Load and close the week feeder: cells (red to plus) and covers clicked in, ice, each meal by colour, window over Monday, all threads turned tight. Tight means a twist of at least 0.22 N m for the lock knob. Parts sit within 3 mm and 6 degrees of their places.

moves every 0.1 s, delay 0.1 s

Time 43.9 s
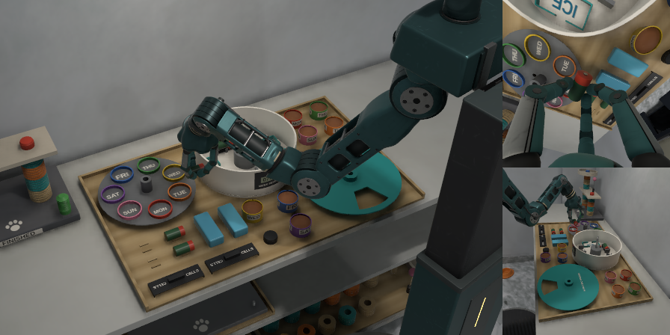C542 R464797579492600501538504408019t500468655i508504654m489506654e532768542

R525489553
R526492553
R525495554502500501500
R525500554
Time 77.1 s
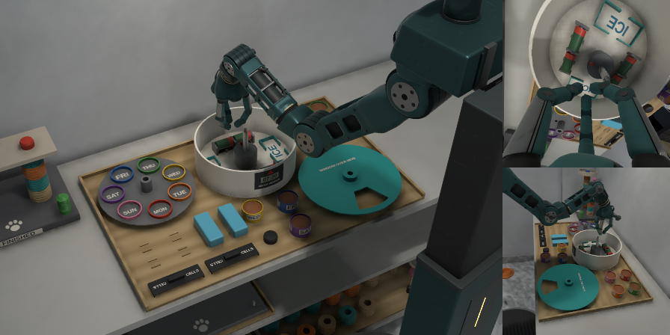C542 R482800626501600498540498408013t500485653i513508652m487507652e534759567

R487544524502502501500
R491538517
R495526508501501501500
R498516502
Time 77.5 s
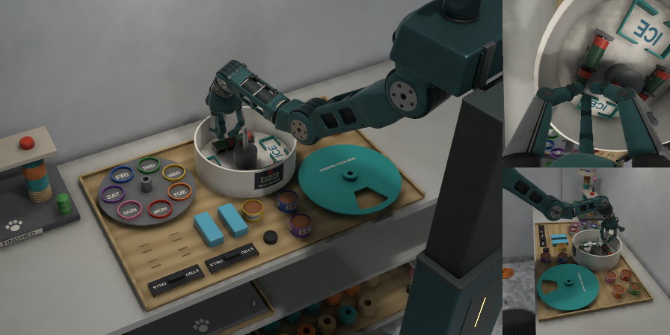C542 R478815633501600499538499407013t500485653i513508652m487507652e531755571

R500510500
R500509500
R500509500
R500509500
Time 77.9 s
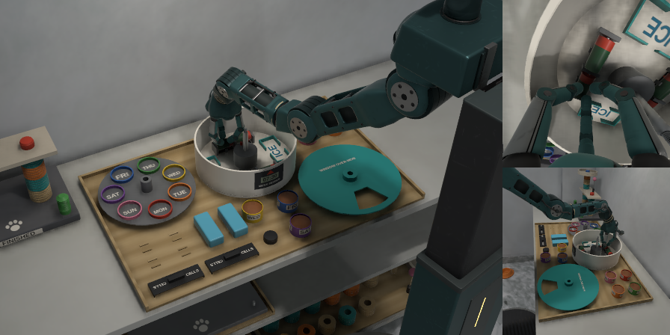C542 R478819633500600500537500407013t500485653i513508652m487507652e531753571

R501510501
R500511501
R500511501
R500510501m500500501
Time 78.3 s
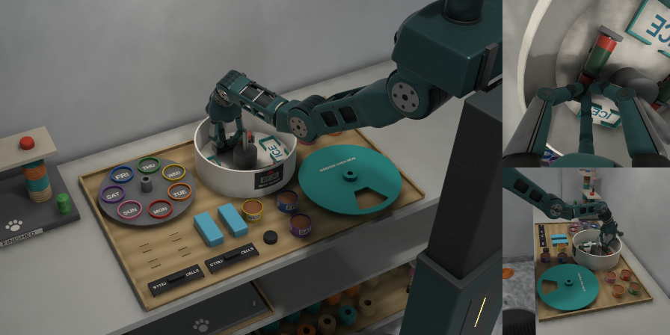C542 R478821633500600500538500407014t500485653i513508652m487507652e530753571

hold
Rm499500502
Rt500500499
R501509502t500498499i501500500m497502502
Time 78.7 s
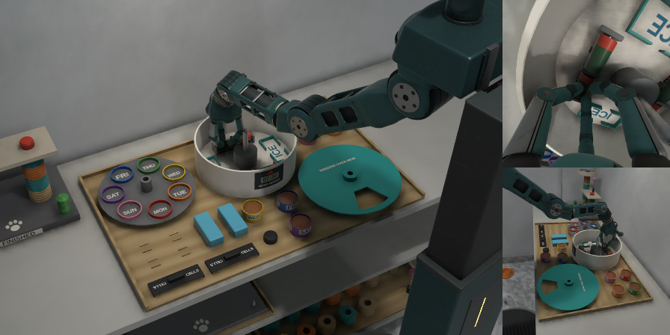C542 R478821633499600500538500407013t500485653i513508652m488507651e530753572

R501502502m496502503
R501494502t500498500
R502490502
R506489503501499499500
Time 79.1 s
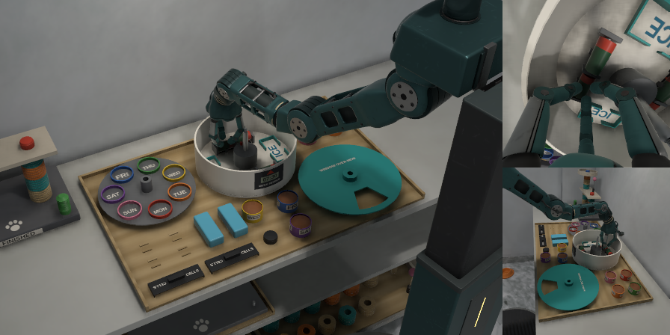C542 R478819634500600499538499407018t500483652i514508652m485509654e531754571

R517492508502496497500t500500501m501500499
R527495513502493496500
R527499514502494496500
R521502512501495497500
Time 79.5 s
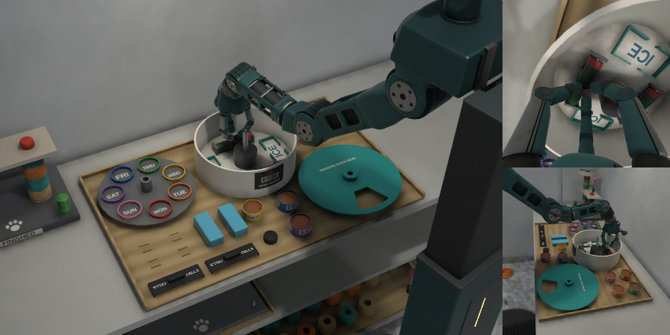C542 R486816638504600502544500410017t500483653i514508652m485508653e535756572

R511505507500497498500
R504507502
R500507499
R500508499
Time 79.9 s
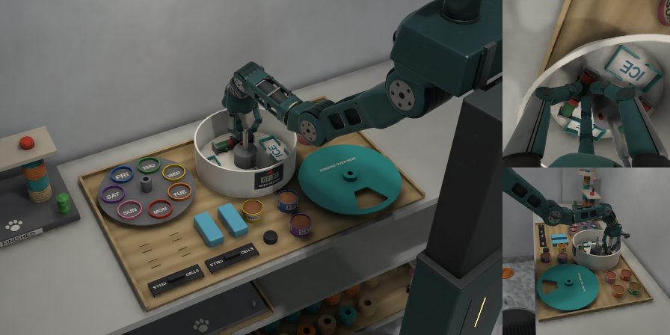C542 R491819640506600503547500412017t500483653i514508652m486508653e537758572

R500509500
R499510501
R499512501
R499513502
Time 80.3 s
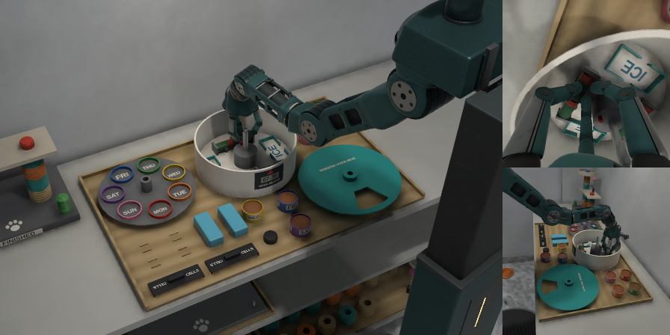C542 R491821640506600503547500412017t500484653i514508652m486508652e537757573

hold
hold
R499500501t500497499i502501500m498501500
R499491501t500491499i508504500m492505500
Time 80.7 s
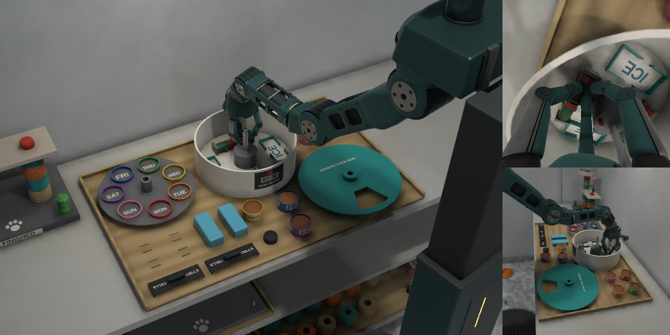C542 R491821640506600503547500412018t500483652i515508652m485509652e537757573

R498484500t500487500i509505500m490506500
R499477497t500490500m493504500
R498463490501502501500t500491501
R498456478500503500500t500498500
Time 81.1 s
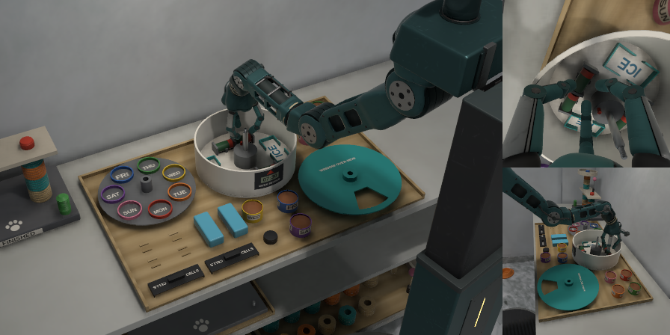C542 R490813639506600503547500411038t500472652i523513652m477513652e538758572

R497452470500503500500t500501500
R497452463499504500500
R497466453499505500500
R497482444499506501500
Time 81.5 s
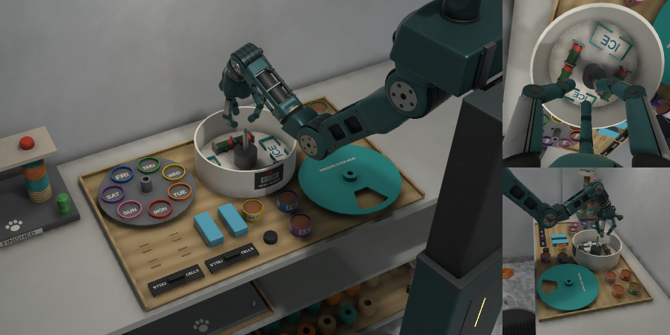C542 R489794625505600503542501409039t500472652i524514652m477514652e537762566

R497497439499507501500
R496506437499508500500
R495510436499507500500
R495511436499507501500
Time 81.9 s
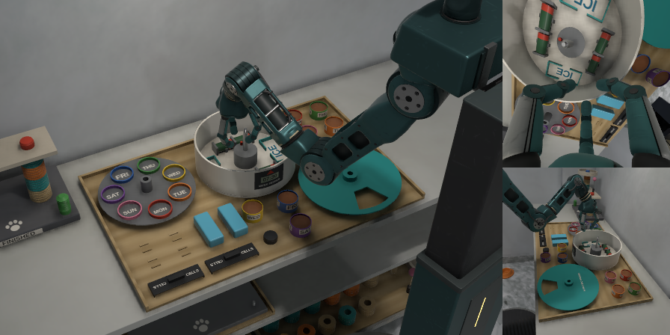C542 R487793595503600503531501405039t500472652i524514652m477514652e538771548

R496515437499507501500
R497520439499507500500
R497524440498507500500
R496526442498507501500
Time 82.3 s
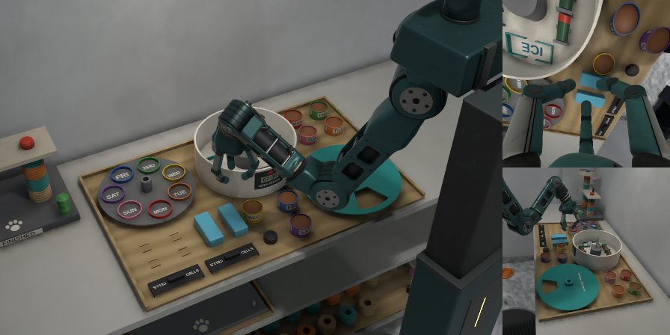C542 R485801568502600501521501402039t500472652i524514652m477514652e543776535

R496527443499506501500
R496527443499506501500
R496527445499506501500
R497524450499506501500
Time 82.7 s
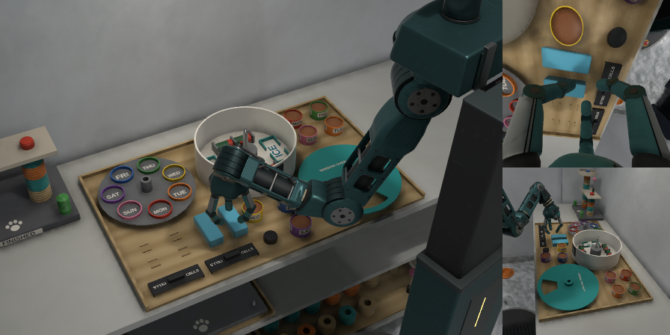C542 R483813544501600501511501401039t500472652i524514652m477514652e547778526

R498518463499504501500
R498511477499503500500
R499507489
R500504497
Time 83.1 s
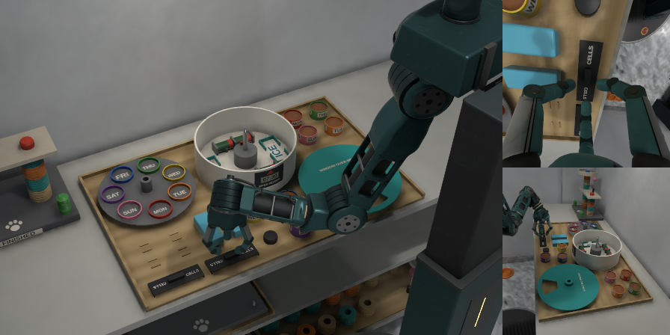C542 R482819532500600501506501400039t500472652i524514652m477514652e547777522

R500502500
R500501500
R500501500
hold
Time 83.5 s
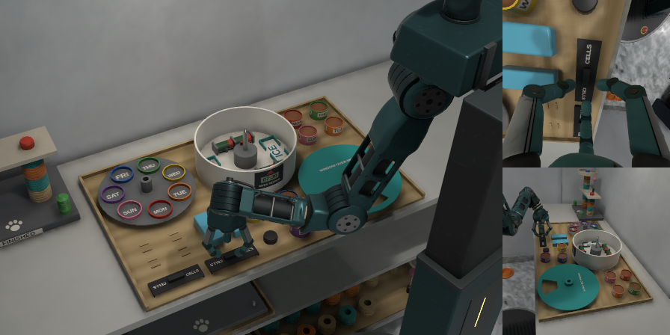C542 R482820532500600500506500400039t500472652i524514652m477514652e547778522

hold
hold
R500511501t500504500i495497500m504498500
R499520501t500510500i490494500m509495500
R500518501500500501500t500511500i490494500m510494500
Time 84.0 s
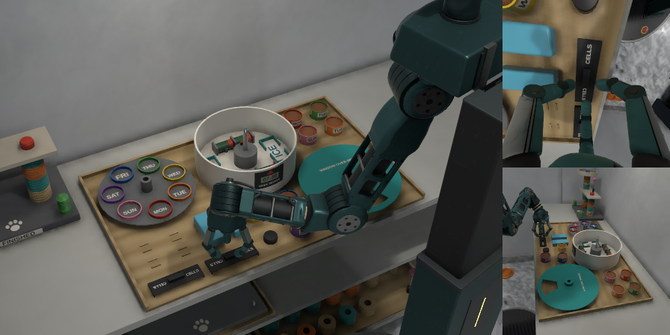C542 R482823532501600500506500400034t500474652i521512653m478513652e547778522

R500509500t500511500m510494500
R500504500t500504501i495497500m504497500
Rt500504501m503498500
Rt500502499i496498498m503498498
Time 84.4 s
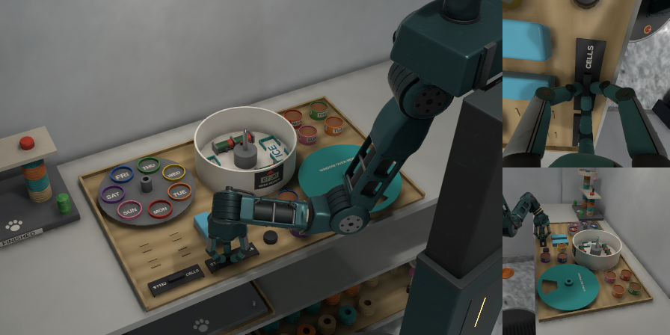C542 R482827532500600500507500400015t500485653i514508653m487508653e548778522

Rt500505496i492495495m508495495
Rt500505496m509495495
R500500500m507496496
hold
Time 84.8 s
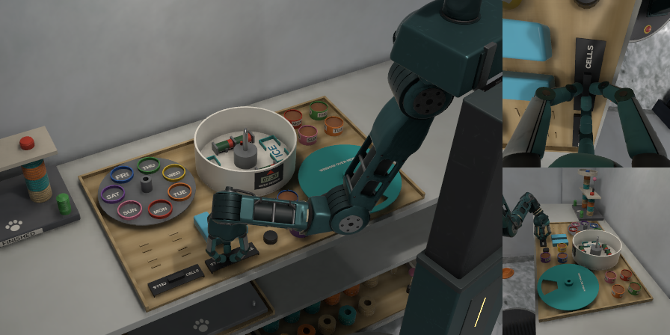C542 R482827532500600500507500400012t500485652i512507652m488507652e548778522

hold
R500492500
R500484502
R502480510
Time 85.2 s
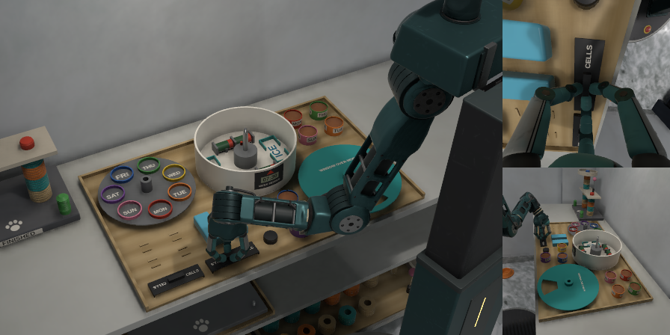C542 R482824532500600500507500400012t500485652i512507652m488507652e548778522

R505478521
R508475535
R510472545
R511470550500501499500
